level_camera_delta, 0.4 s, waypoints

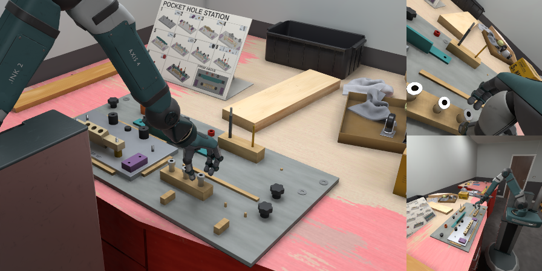R 3 698 1022, -1 100 0, 82 0 57, 33, tips 15 23 124, 24 71 125, 6 71 125. Base. Camera 779, 1 50 87, 100 -1 0

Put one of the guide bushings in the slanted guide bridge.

R500506500500500500499t500503500i500498500m500498500 B500500500
